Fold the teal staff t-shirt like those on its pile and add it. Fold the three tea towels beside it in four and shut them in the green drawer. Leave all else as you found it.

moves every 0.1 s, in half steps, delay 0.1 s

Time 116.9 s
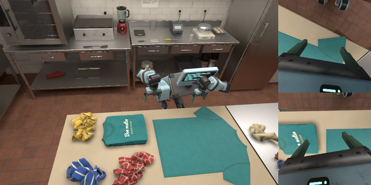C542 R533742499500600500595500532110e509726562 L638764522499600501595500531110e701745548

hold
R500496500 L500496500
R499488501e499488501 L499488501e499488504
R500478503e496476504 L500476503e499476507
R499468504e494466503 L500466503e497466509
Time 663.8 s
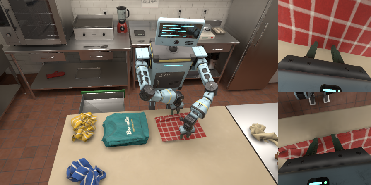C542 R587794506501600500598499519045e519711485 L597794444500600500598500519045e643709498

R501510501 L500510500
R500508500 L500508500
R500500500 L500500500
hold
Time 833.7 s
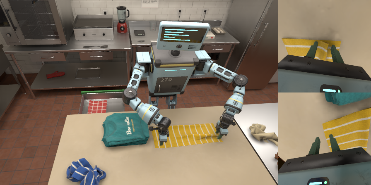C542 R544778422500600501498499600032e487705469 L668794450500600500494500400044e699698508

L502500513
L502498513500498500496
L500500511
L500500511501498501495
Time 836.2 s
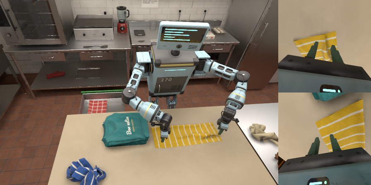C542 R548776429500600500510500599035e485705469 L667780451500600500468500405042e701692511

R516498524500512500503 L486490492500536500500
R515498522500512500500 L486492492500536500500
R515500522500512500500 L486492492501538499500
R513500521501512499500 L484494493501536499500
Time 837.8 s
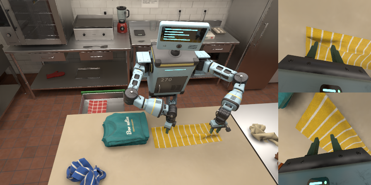C542 R561775447500600500546500589038e489705469 L651775444500600500400500490042e693690502

R512498517500512500500 L480498492500536500500
R513500515500512500500 L480498492500538500500
R515500517500512500500 L479498493500538500500
R515500517501512499500 L480498492500536500500
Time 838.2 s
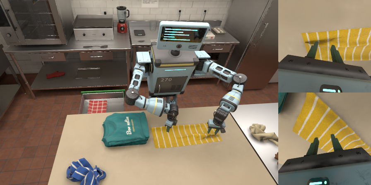C542 R564775451500600500554500584041e491706468 L646774442500600500402500519042e690690499

R513500515501512499500 L480500492500536500500
R514500514500512500500 L480500492500536500500
R516498512500512500500 L481498493500536500500
R516498512500512500500 L481500493500536500500
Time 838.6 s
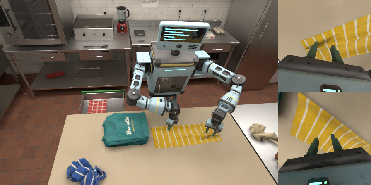C542 R567775454500600500562500579041e493707468 L642774440500600500411500546042e687691497

R513500512500512500500 L481500493500534500500e484496488
R509500508 L490500496500520500500
R503500503
L500500500500500500500
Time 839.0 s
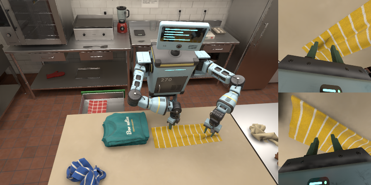C542 R569775456500600500567500574041e495708468 L639774439500600500422500563042e684690495

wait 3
R499502501
hold
hold
R499500501
hold
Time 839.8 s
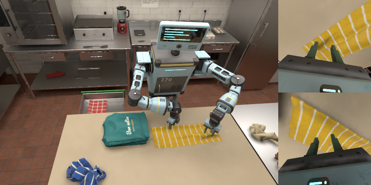C542 R569775456500600500567500574041e495708468 L639774439500600500422500562042e684690495

R500500500
R504500501500504500503 L496500499500510500500
R510500507500508500500 L487500496500524500500
R514500511500510500500 L483500495500534500500
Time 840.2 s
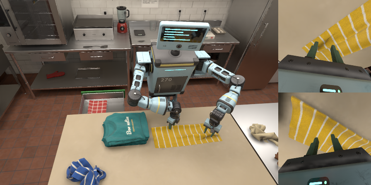C542 R569775457500600500568500574044e495708468 L639774439500600500424500565042e684691495

R517500514500512500500e515496495 L481502493500538500500
R516500512500512500500 L483502492500536500500
R517500511500510500500 L481500493500536500500
R517500511500510500500 L480498492500536500500
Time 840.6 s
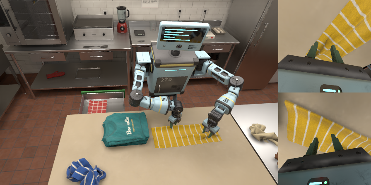C542 R573775459500600500574500567044e499708467 L634774438500600500447500585042e681692492

R516502512500512500500 L481500493500538500500
R514502511500512500500 L481502493500538500500
R517502511501512499500 L483502492500536500500
R517502511501512499500 L483502492500536500500
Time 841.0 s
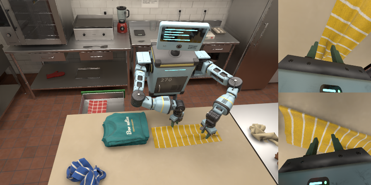C542 R576776462499600500579501561044e502709467 L630774436500600500470500595042e678692491

R517502511499510499500 L481502493500536500500
R517502511499510499500 L481502493500536500500
R517502511500512500500 L481502493500536500500
R516502510500512500500 L481502493500538500500e481498491
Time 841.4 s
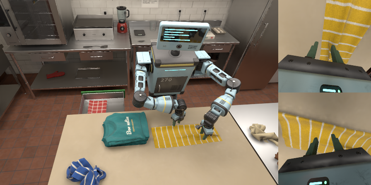C542 R580776464500600500584500554044e505710467 L626775435500600500497500600042e675694489

R517502511500510500500 L481504493500538500500
R517502511500510500500 L483502492499536499500
R516504510500512500500 L484504493499536499500
R516504510500512500500 L481504493500536500500
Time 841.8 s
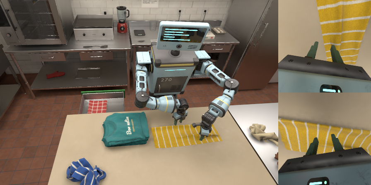C542 R584777466500600500589500546044e509711467 L622775433500600500526500597042e671694487

R517504511500512500500 L481504493500536500500
R516502510500512500500 L481504493500536500500
R516502510500510500500 L481504493500536500500
R516504510501510499500 L483504495501536499500
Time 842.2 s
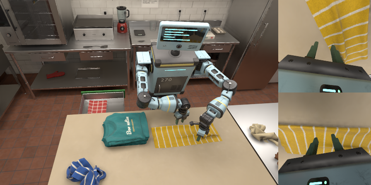C542 R588777468500600500593500538044e512713467 L618776432500600500552500585042e667695485

R519504509501512499500 L481504493500538500500
R519504509500512500500 L481506493500536500500
R517504508500510500500e518498501 L484506493500536500500
R517504508500510500500 L481506493500538500500
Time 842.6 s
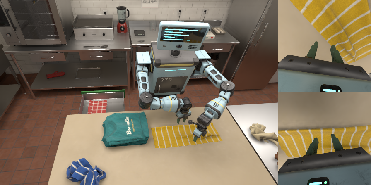C542 R591778470500600500596500530044e516714468 L614777430501600500574500567042e664697484

R517504508499512499500 L481506493500536500500
R517506508500512500500 L481506493500536500500
R517504508500512500500 L481506493500536500500
R517504508500512500500 L483506495500536500500
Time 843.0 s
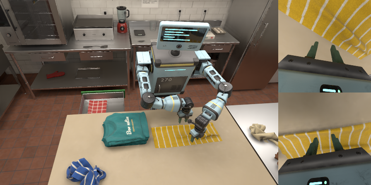C542 R595779472500600500598500521044e520715468 L610778429500600500590500544042e659699483

R519504507500510500500 L483506495500536500500
R517504505500510500500 L483506495500532500500
R511502505500508500500 L487506496500526500500
R507502504 L491504497500516500500
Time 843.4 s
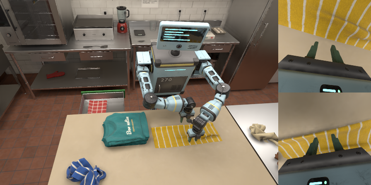C542 R599780473499600500599501513044e524716469 L607780428500600500598500518042e656700482

L499500499500506500500
hold
hold
hold
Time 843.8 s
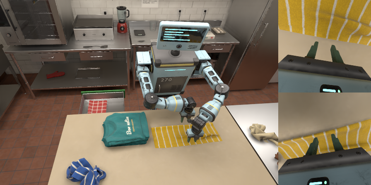C542 R600780474499600500599501511044e525716470 L606780427500600500599500511042e655701481

R499506499 L500506500
R499512499 L500514503
R498520496501502499500 L502524507
R497524494 L503528506
R496526496 L504532507
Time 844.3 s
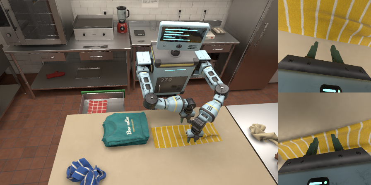C542 R600783473500600500599500511044e525718470 L606783428500600500599500511042e655702482

R498526496499500499500 L503530508
R498522496 L502524507
R497514497 L502516504
R499508499 L501508501
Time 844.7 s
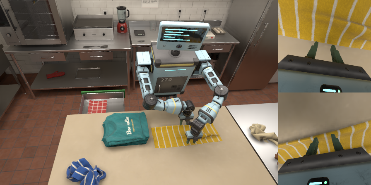C542 R599789472501600500599499510044e524721471 L606789430500600500599500511042e655706482

hold
hold
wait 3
R500504500
R500508500
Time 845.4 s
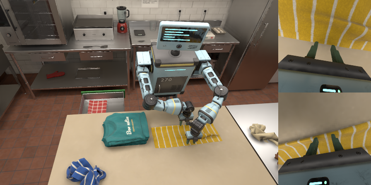C542 R599790472501600500599499510044e524721471 L607790430500600500599500511042e655706482

R500510500
R500512500
R500512500
R500510500500500500497
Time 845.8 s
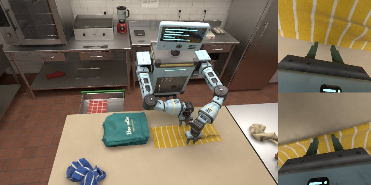C542 R599792472501600500599499510044e524722471 L607790430500600500599500511042e655706482

R500500500500500500496
hold
hold
hold
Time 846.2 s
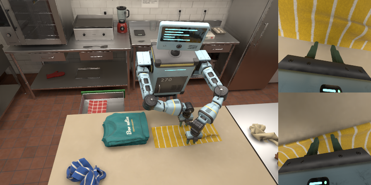C542 R599792472501600500599499510040e524723472 L607790430500600500599500511042e655706482

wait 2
R500500500500500500503
R500502500
R500504500
R500506500
R500508500
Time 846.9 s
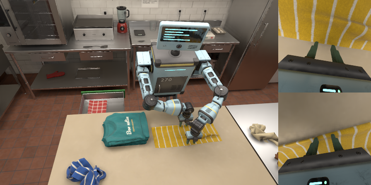C542 R599793472501600500599499510043e524723472 L607790430500600500599500511042e655706482

hold
R500504500
R500504500
R500504500500500500494
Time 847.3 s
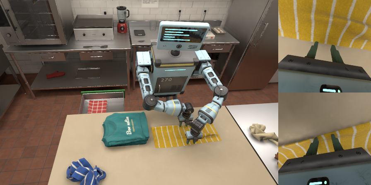C542 R599794472501600500599499510043e524724472 L607790430500600500599500511042e655706482

R500504500
R500506500
R500506500
R500506500500500500497
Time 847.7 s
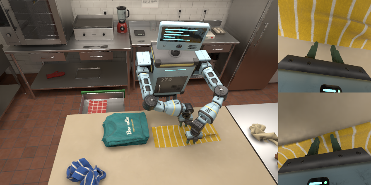C542 R599795472501600500599499510037e524724472 L607790430500600500599500511042e655706482

R500506500
R500506500500500500495
R500508500
R500508500500500500496
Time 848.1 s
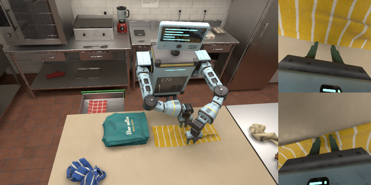C542 R599796472500600500599500510029e524724472 L607790430500600500599500511042e655706482

R500506500
R501506501500500500495
hold
R500506500501500499495
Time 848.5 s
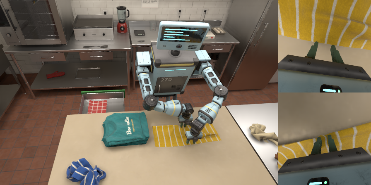C542 R599796472500600500599500511021e525725472 L606791430500600500599500511042e655706482

hold
R499506499500500500495
hold
R500506500500500500494
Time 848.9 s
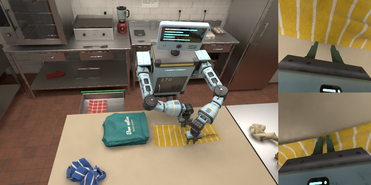C542 R599796472500600500599500511013e525725472 L606790430500600500599500511042e655706482

R500504500500500500494
hold
R500506500500500500495
hold
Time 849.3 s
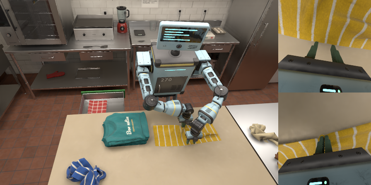C542 R599796472500600500599500511004e525725472 L607790430500600500599500511042e655706482

hold
R497506500
hold
hold
R497508500
hold
R497506500
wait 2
L499508507
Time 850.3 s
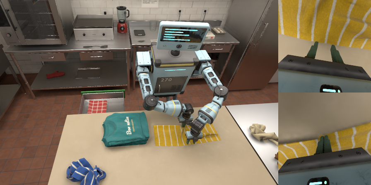C542 R599796472500600500599500511002e525725472 L607790430500600500599500511042e655706482

L497514511
L500512508
L500504503
hold
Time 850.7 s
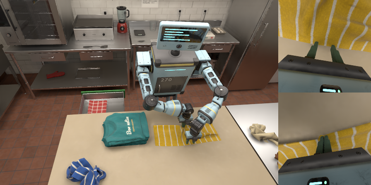C542 R599796472500600500599500511002e525725472 L606792431500600500599500511042e655707483

hold
L499502499
L499506499
L500510500
L500512500
L500512500
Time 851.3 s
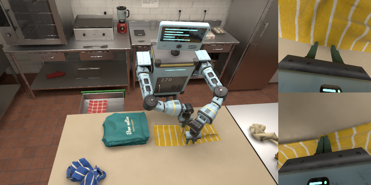C542 R599796472500600500599500511002e525725472 L606794431500600500599500511042e655708483

L500512500
L500510500499500501500
L500508500
R500500500500500500500 L500500500500500500500
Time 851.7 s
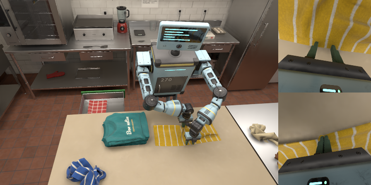C542 R599796472500600500599500511002e525725472 L606796432500600500599500511042e655709483

hold
hold
hold
hold
hold
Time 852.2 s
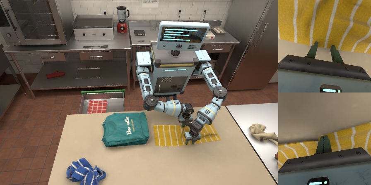C542 R599796472500600500599500511002e525725472 L606796432500600500599500511042e655709483

L500502500
L500504500
L500508500
L500510500
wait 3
L500508500
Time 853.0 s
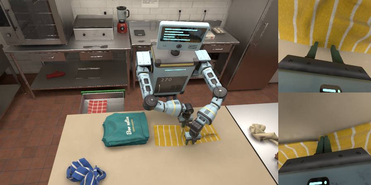C542 R599796472500600500599500511002e525725473 L606796432500600500599500511042e654709483

L500508500500500500495
hold
hold
hold
L500506500500500500496
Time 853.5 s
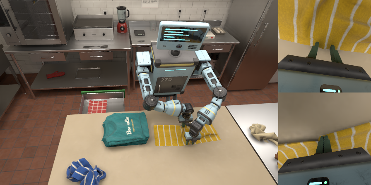C542 R599796472500600500599500511002e525725472 L606796431500600500599500511038e654710483

hold
L500508500500500500495
hold
hold
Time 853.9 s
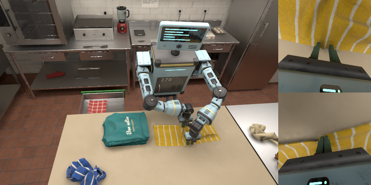C542 R599796472500600500599500511002e525725472 L606796431500600500599500511029e654710483

hold
L501508501500500500496
hold
L501508501500500500495
hold
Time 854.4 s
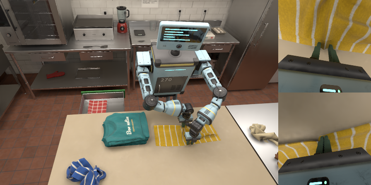C542 R599796472500600500599500511002e525725472 L606796431500600500599500511025e654710483

L501508501500500500496
hold
L500508500500500500495
hold
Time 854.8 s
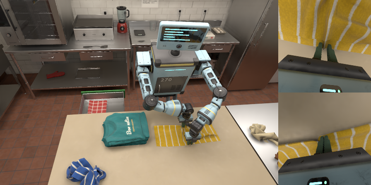C542 R599796472500600500599500511002e525725472 L606796431500600500599500511017e654709483

L501508501500500500494
L501508501500500500494
hold
hold
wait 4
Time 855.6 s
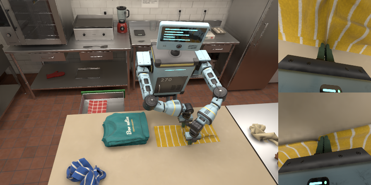C542 R599796472500600500599500511002e525725472 L606796431500600500599500511004e655709483

hold
hold
hold
hold
hold
hold
L501510501
hold
L501508501
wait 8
L501510501
hold
L501508501
hold
hold
hold
hold
hold
hold
hold
L501510501
hold
L501508501
hold
hold
hold
hold
hold
hold
L501510501
hold
L501508501
hold
hold
hold
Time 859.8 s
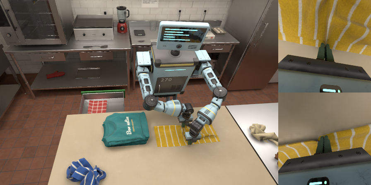C542 R599796472500600500599500511002e525725472 L606796431500600500599500511004e655710483

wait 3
L501510501
hold
L501508501
hold
hold
L500502500
L501502501500500500506
hold
hold
L500502500500500500497
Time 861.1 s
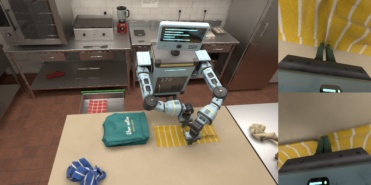C542 R599796472500600500599500511002e525725472 L606796432500600500599500511010e655709483

hold
L500504500500500500506
hold
hold
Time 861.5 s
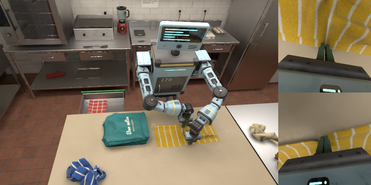C542 R599796472500600500599500511002e525725472 L606796431500600500599501511009e655709483

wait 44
L500502500500500500495
L500502500500500500495
hold
hold
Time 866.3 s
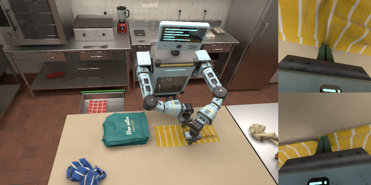C542 R599796472500600500599500511002e525725472 L606796431500600500599500511003e655709483

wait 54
R500494500 L500496500
R500484500 L500486500
R500474500 L500474500
R500468500 L500466500
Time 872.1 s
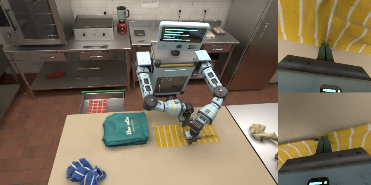C542 R599793472500600500599500511002e524724472 L606794431500600500599500511003e655709483

R500466500 L500466500501500499500
R500466500 L499466499
R501466501 L499464499
R501466501 L500466500
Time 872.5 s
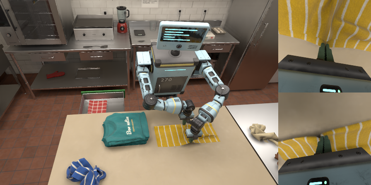C542 R599786472500600500599500511002e524721471 L606786431500600500599500511003e657704482

R500466500 L501466501
R500468500 L500466500
R500474500 L500472500
R500480500e501484496 L499482501
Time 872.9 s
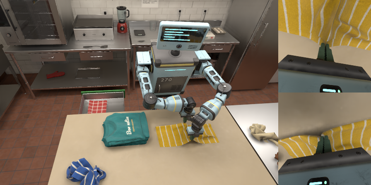C542 R599778472500600500599500511002e524717470 L606778431500600500599500511003e658700482

L499492501
R500498500
L500500500
hold
R500498500 L500498500
R500490500 L500490500
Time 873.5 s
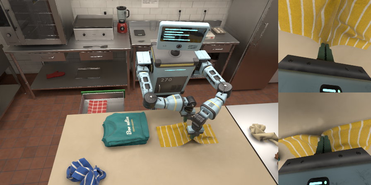C542 R599776472500600500599500511002e524715469 L606777431500600500599500511003e659699482

R500478503 L499478501
R499464504 L500462503
R497454503501502501500 L500452506
R499450504 L499448504
